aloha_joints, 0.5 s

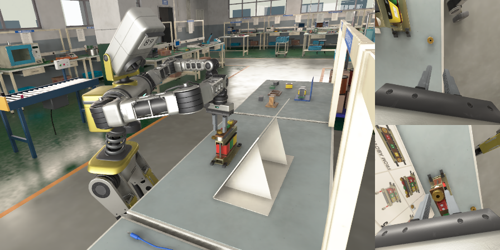R joints 100 6 -94 83 -80 88 -166, 430 40 173, 0 0 -100, -89 46 0, 35. L joints 122 77 -115 111 99 -94 88, 379 370 192, 0 0 -100, -82 57 0, 29. Torso joints 387. Base. Camera 468 -997 612, -16 91 -37, 99 15 -6
[2.133, 1.342, -2.005, 1.935, 1.723, -1.635, 1.533, 0.26, 1.740, 0.110, -1.649, 1.454, -1.393, 1.536, -2.897, 0.32, 0.387, 0.000, 0.000, 0.000]

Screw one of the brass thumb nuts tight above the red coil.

[2.133, 1.342, -2.004, 1.935, 1.723, -1.635, 1.533, 0.26, 1.741, 0.114, -1.649, 1.466, -1.398, 1.529, -2.891, 0.17, 0.387, 0.000, 0.000, 0.000]
